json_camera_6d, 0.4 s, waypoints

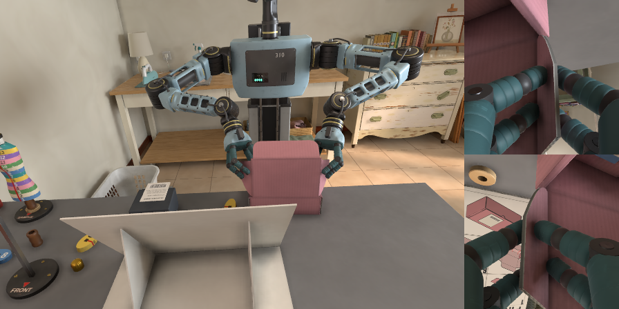R 45 52 814, 28 91 -31, 93 -18 31, 0, tips 19 -13 130, 19 1 128, -19 11 130, -19 -5 130. L 266 50 793, -28 92 -26, 87 13 -47, 0, tips 18 12 131, 19 -2 129, -19 -8 131, -19 7 131. Base. Camera 1332, -6 -88 -47
{"right": {"position": [0.045, 0.052, 0.814], "rotation": [-0.230, 0.377, 0.897, 0.931, -0.182, 0.315], "gripper": 0.000, "thumb": [0.019, -0.013, 0.130], "index": [0.019, 0.001, 0.128], "middle": [-0.019, 0.011, 0.130], "ring": [-0.019, -0.005, 0.130]}, "left": {"position": [0.266, 0.050, 0.793], "rotation": [0.399, 0.359, 0.844, 0.873, 0.132, -0.469], "gripper": 0.000, "thumb": [0.018, 0.012, 0.131], "index": [0.019, -0.002, 0.129], "middle": [-0.019, -0.008, 0.131], "ring": [-0.019, 0.007, 0.131]}, "base": [0.000, 0.000, 0.000]}

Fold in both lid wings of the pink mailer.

{"right": {"position": [0.064, 0.051, 0.821], "rotation": [0.199, 0.458, 0.866, 0.971, 0.024, -0.236], "gripper": 0.000, "thumb": [0.019, -0.004, 0.126], "index": [0.019, -0.008, 0.123], "middle": [-0.019, 0.002, 0.126], "ring": [-0.019, 0.008, 0.123]}, "left": {"position": [0.249, 0.047, 0.803], "rotation": [-0.002, 0.470, 0.883, 0.998, -0.058, 0.033], "gripper": 0.000, "thumb": [0.018, 0.003, 0.127], "index": [0.019, 0.007, 0.124], "middle": [-0.019, 0.005, 0.125], "ring": [-0.019, -0.008, 0.123]}, "base": [0.000, 0.000, 0.000]}
